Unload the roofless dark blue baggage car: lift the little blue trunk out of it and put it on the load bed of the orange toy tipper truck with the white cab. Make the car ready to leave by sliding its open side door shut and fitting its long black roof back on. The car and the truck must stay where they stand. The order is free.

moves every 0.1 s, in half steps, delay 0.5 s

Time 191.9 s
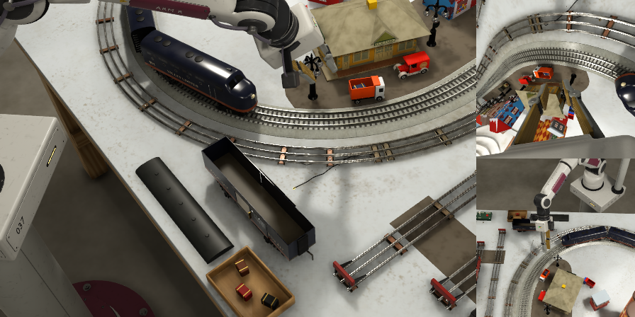C550 R508710471536587534410542487032

R395512440450488505500
R395512440450488503500
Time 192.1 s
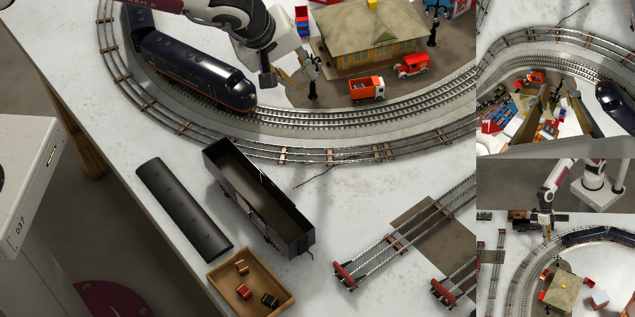C550 R498708465534590527410540482032

R395512440452488503500
R395514440452488503500
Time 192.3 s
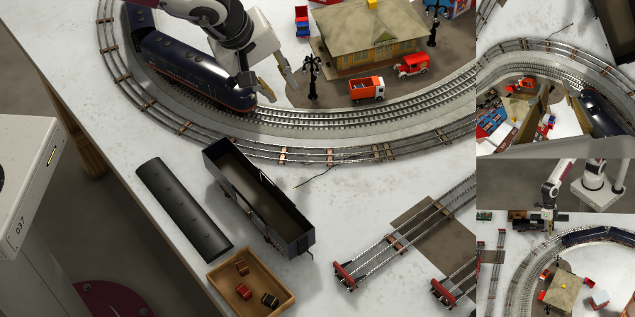C550 R489708460533593517411537474032

R397518440452488505500
R401528443456488504500
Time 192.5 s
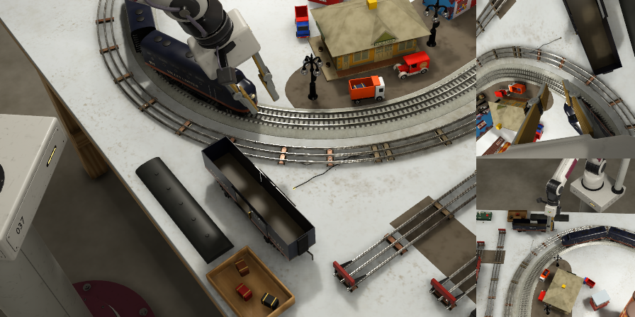C550 R480709455532595506411532467032

R407536444460490504500
R418546451468492503500
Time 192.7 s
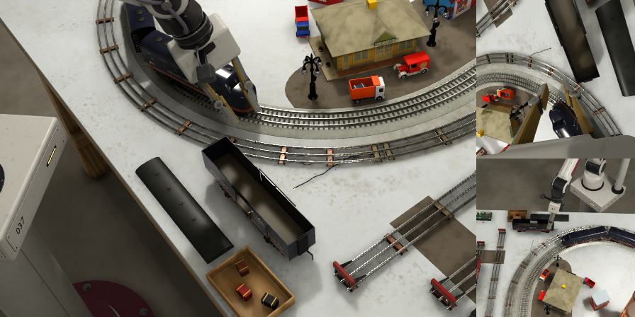C550 R472710451531595494412526460032

R429548456472494502500
R440550464478494501500
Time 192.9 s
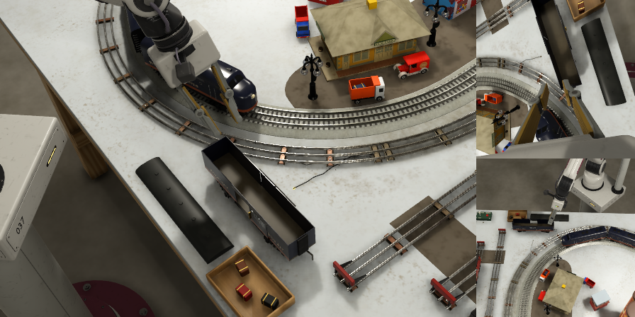C550 R463711446531594483413520454032

R449544469482496503500
R465530479488498502500
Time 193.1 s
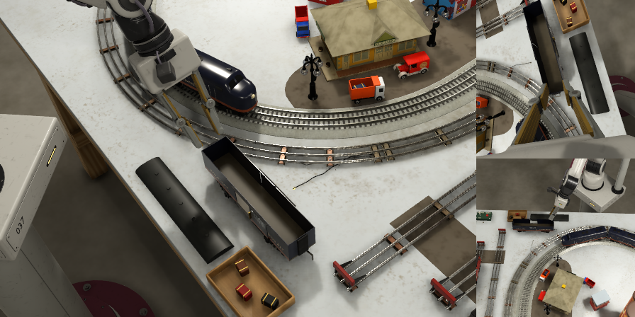C550 R455713441530591473415513449032

hold
hold
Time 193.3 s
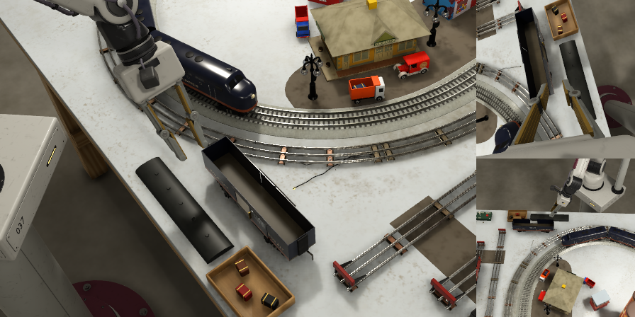C550 R448716437531588465416507446032

hold
hold
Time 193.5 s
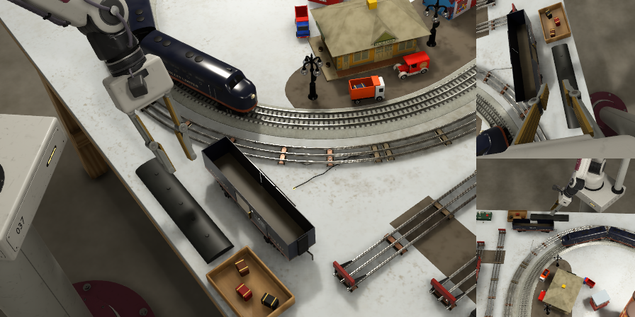C550 R443720434531586459417504444032

R503516493500500500539
R506532487
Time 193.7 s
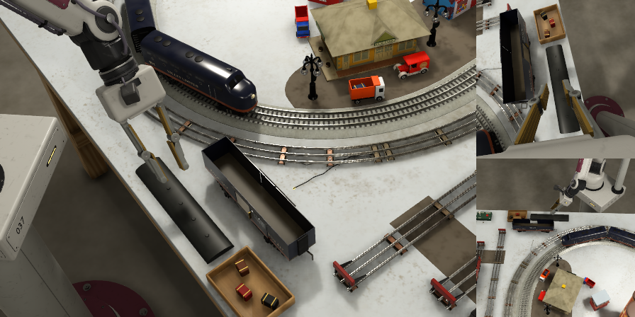C550 R439724432531584456418501443032

R509550480
R511556478
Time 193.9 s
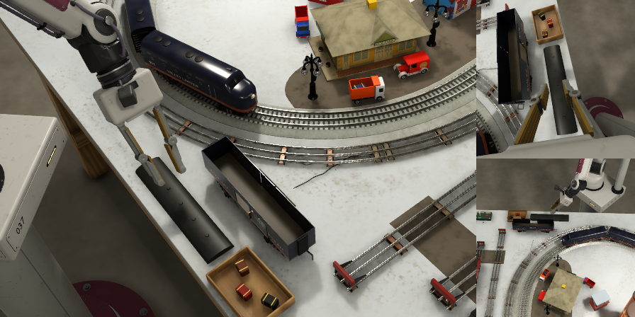C550 R439724431531584455418500443032

R511558480
R510554484
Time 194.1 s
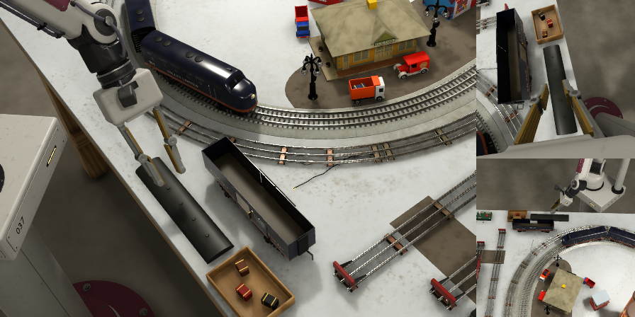C550 R438724431531584455418500443032

R507548489
R503540492
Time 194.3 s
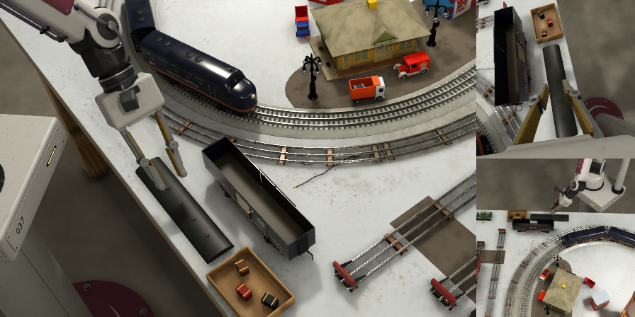C550 R439727430531584455418500443032

R501532496
R502524498
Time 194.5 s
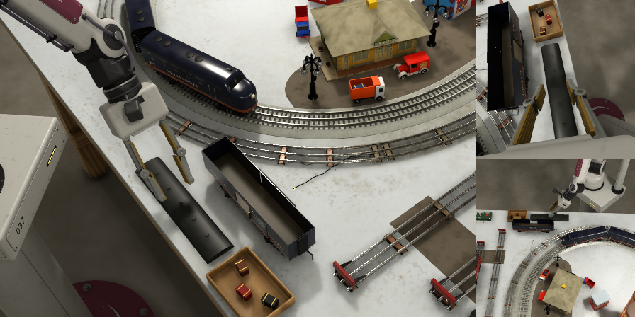C550 R440732428531584455418500443061

R502516498
hold
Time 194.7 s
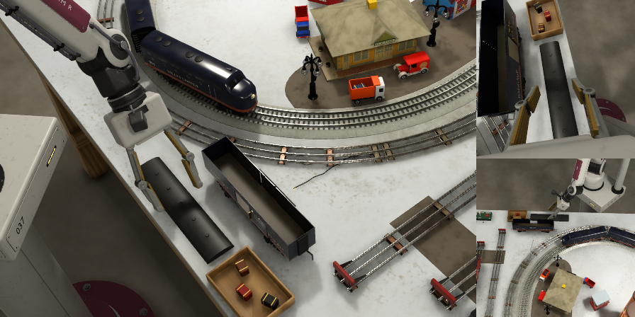C550 R441736427531584455418500443071

hold
hold
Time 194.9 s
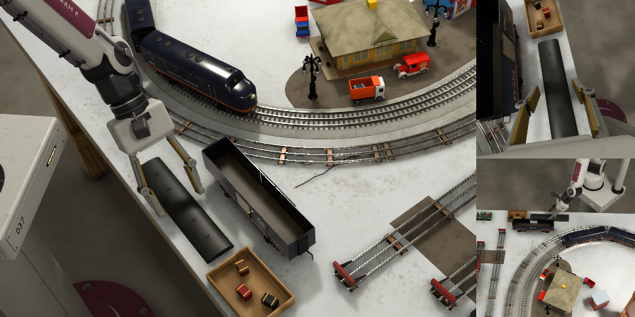C550 R441739426531584455418500443071

hold
R500500500500500500460
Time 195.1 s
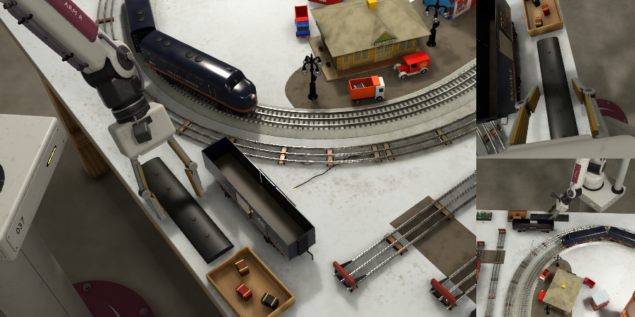C550 R441741426531584455418500443071

R500500500500500500460
R500500500500500500460
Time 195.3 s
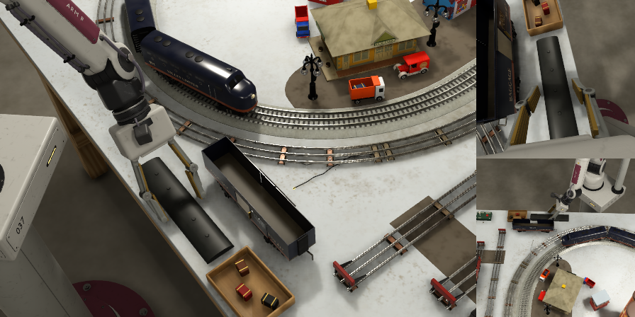C550 R441742426531584455418500443071

hold
R502500502500500500460
R502500500500500500490
R500500500500500500490
R500500500500500500490
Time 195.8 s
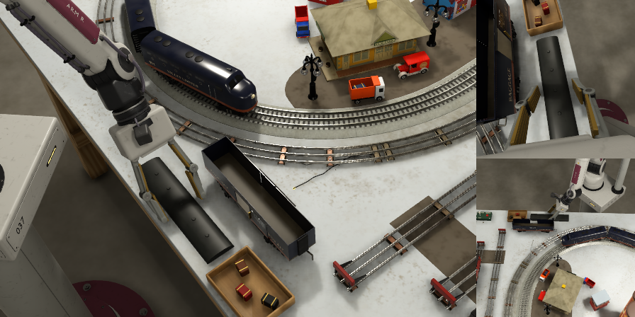C550 R441742426531584455418500443071

hold
hold
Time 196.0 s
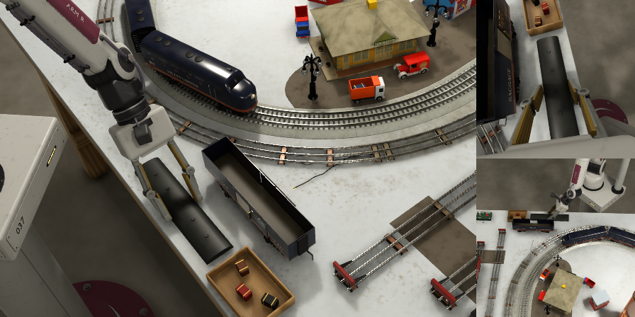C550 R441742426531584455418500443056

hold
hold
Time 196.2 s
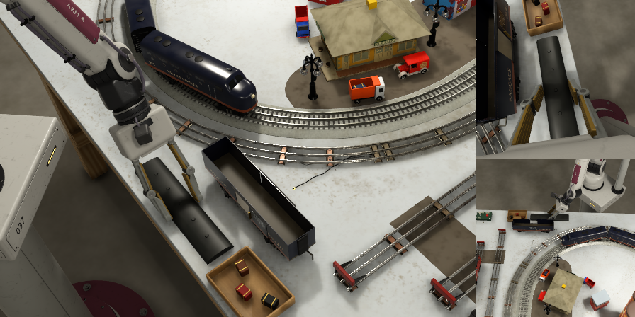C550 R441742426531584455418500443055

R500482500
R502460498
R507436493
R516422484
R530412467
R544408455
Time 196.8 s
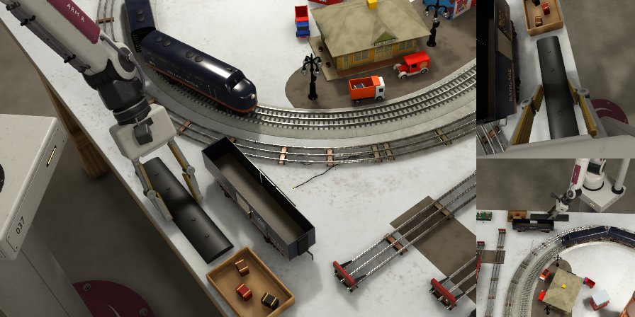C550 R441742426531584455418500443055

R558414451
R570426456
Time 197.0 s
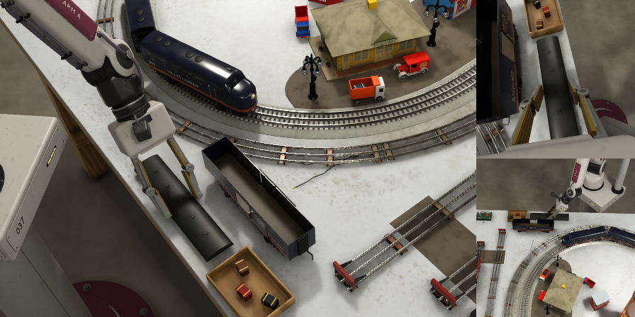C550 R441738426531584455418500443055

R581450470
R587472484
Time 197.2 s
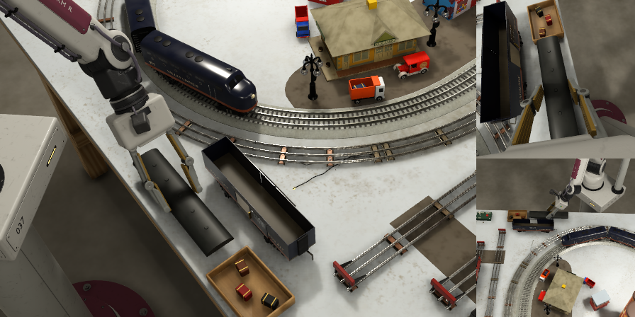C550 R443732425531584455418500443055

R584488494
R579496499
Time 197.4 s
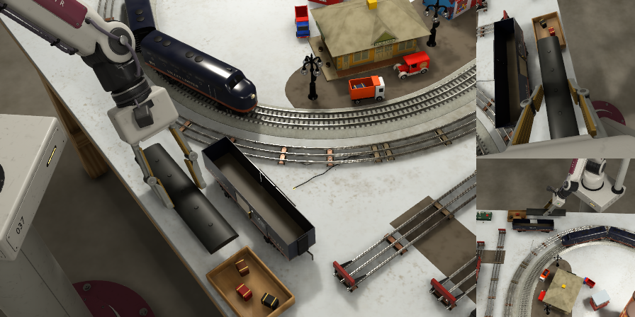C550 R446725421531584455418500443055

R571498502
R559500502
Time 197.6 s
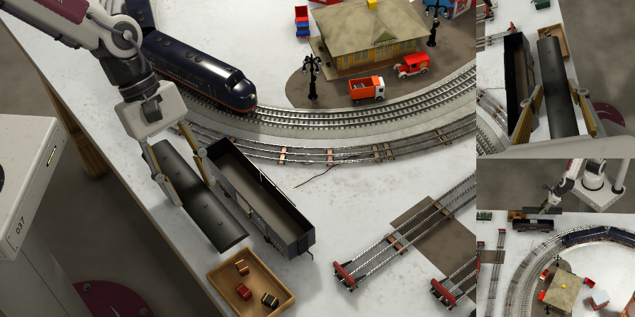C550 R452719417531584456418500443055

R541500502
hold
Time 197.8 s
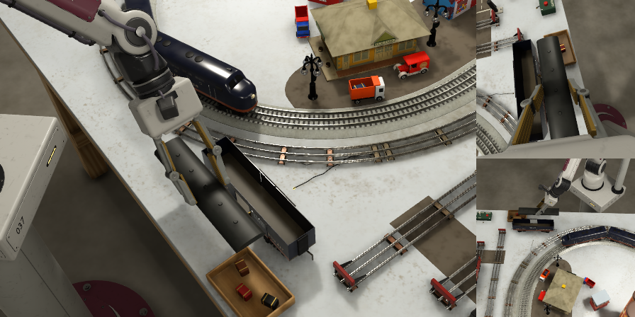C550 R459717416530584455418500443055

hold
R502500500
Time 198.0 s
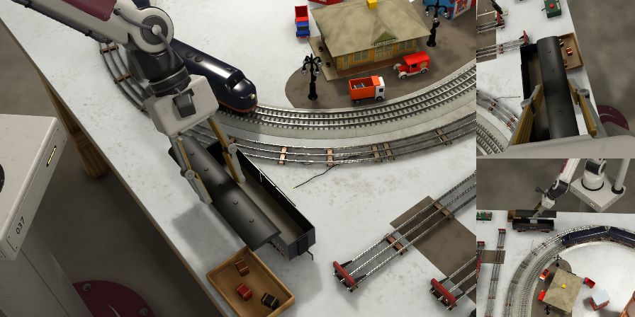C550 R465717416530584455418500443055

hold
hold
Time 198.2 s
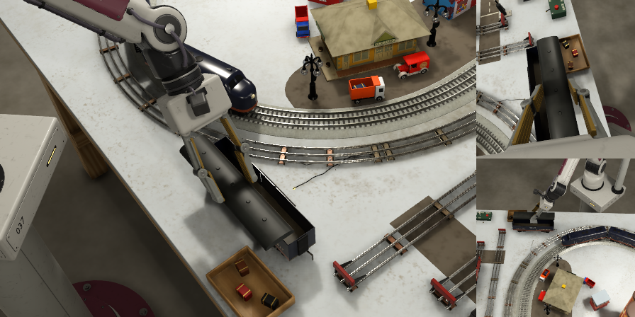C550 R470717416530584455418500443055

R514502510
R527506520
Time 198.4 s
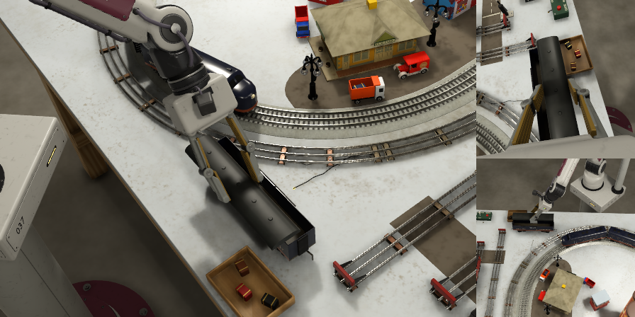C550 R471717416531584455418500443055

R536512525
R532518524
R522522515
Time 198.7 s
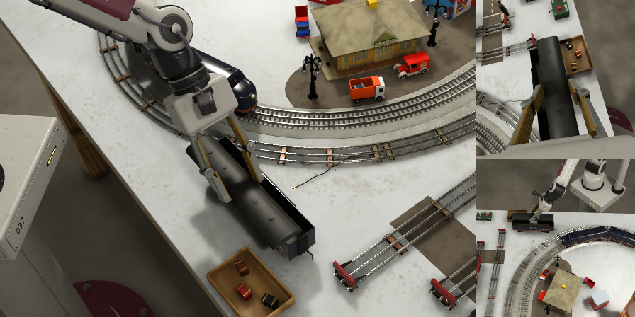C550 R471717416531584455418500443055

R512524510502500500500
R505522503
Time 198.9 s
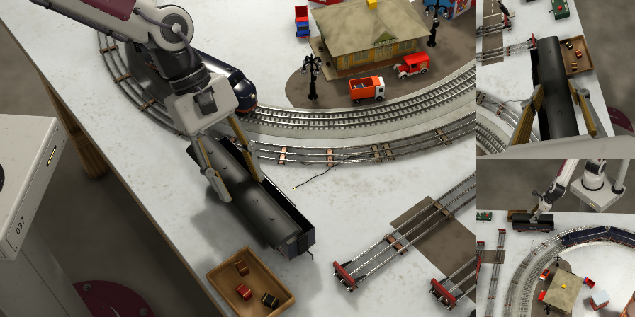C550 R472717417531584455418500443055

R500520502
R500520500
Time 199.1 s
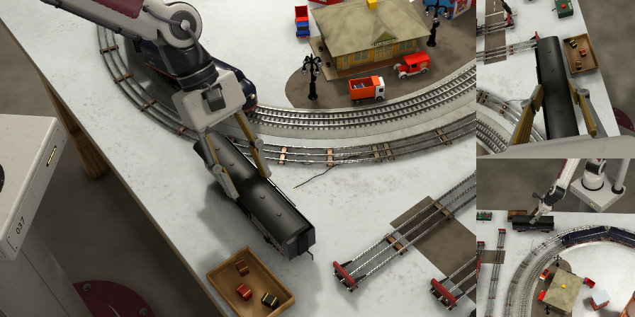C550 R475718419531584455418500443055

R500524500
R500528500
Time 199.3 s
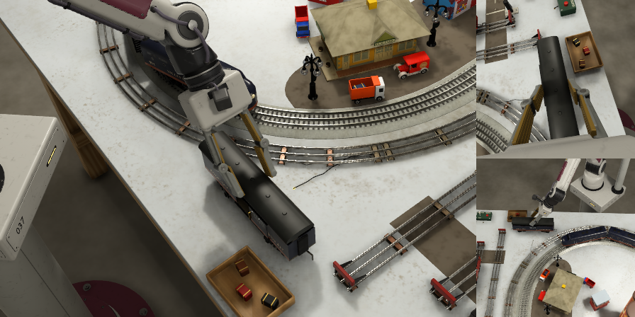C550 R477720420531584455418500443055

R500528500
R500524500
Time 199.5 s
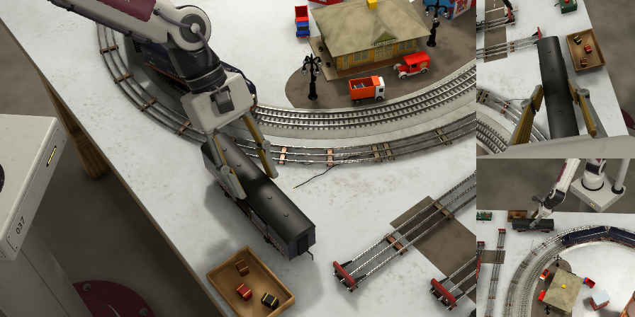C550 R477721421531584455418500443055

R500516500
R500508500
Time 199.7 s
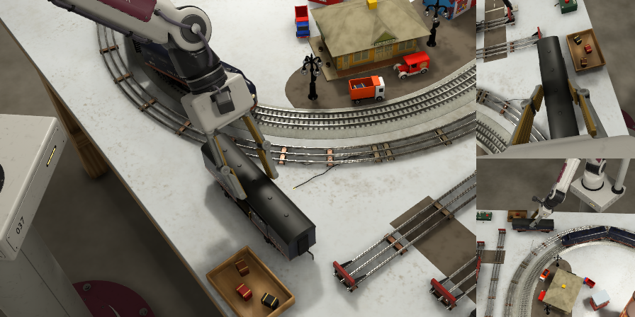C550 R477721421531584455418500443055

R500502500
R500500500
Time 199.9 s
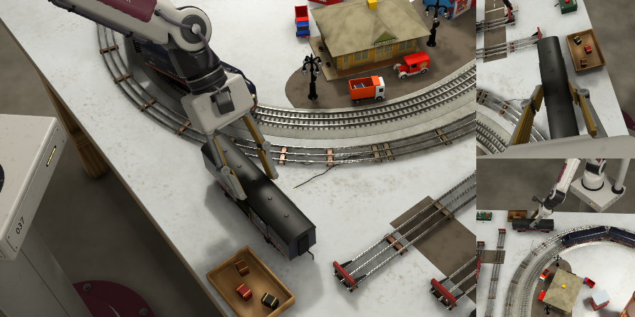C550 R477721420531584455418500443055

hold
hold
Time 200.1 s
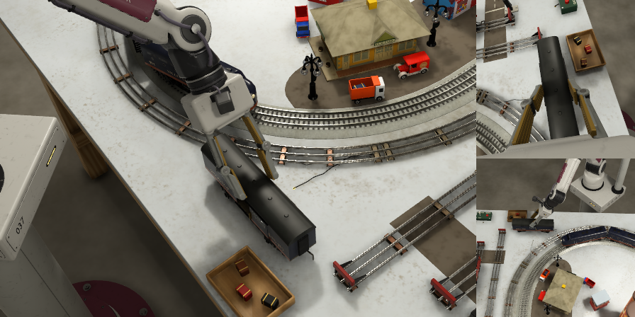C550 R477721420531584455418500443055

hold
R500500500500500500510
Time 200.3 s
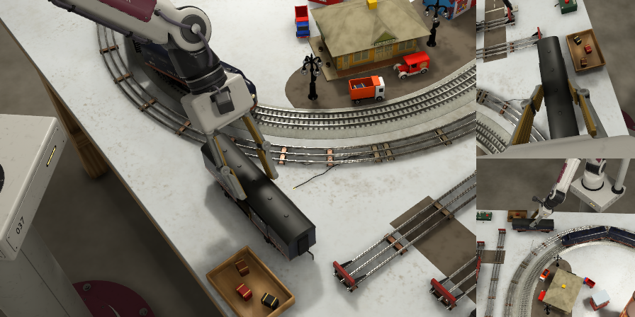C550 R477721421531584455418500443055

R500500500500500500507
hold
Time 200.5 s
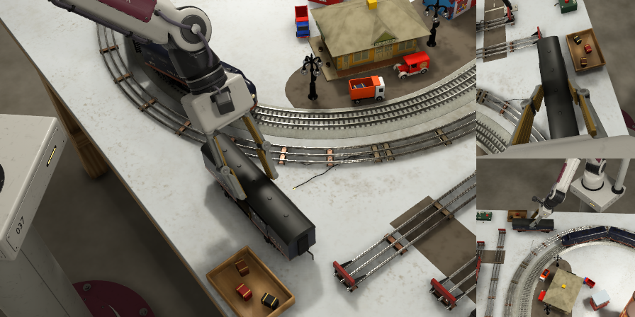C550 R477721421531584455418500443055

hold
hold
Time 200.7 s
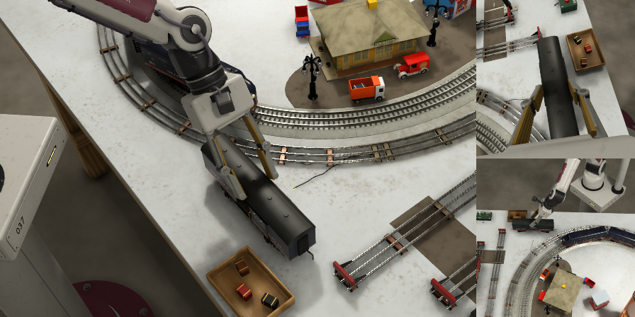C550 R477721420531584455418500443055

hold
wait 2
R500482500
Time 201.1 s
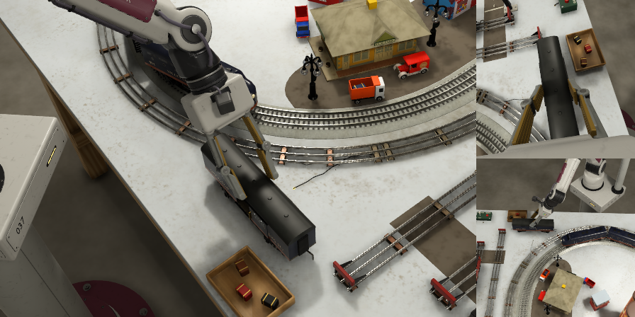C550 R477721421530584455418500443055

R500466500502498498500
R496458499514486488500
